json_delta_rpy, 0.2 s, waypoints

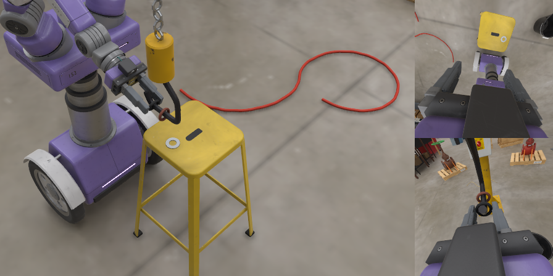R 654 -199 1121, 94 0 -34, 0 -100 0, 36. L 470 188 1197, 0 0 -100, 0 -100 0, 94. Camera 1388 -785 2036, -45 49 -74, 72 69 2

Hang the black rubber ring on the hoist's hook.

{"right": {"position": {"x": 14.7, "y": -0.3, "z": -2.6}, "rotation": {"roll": -0.1, "pitch": -4.4, "yaw": -0.1}, "grip": 0.34}, "left": {"position": {"x": 0.2, "y": -0.1, "z": -0.6}}}
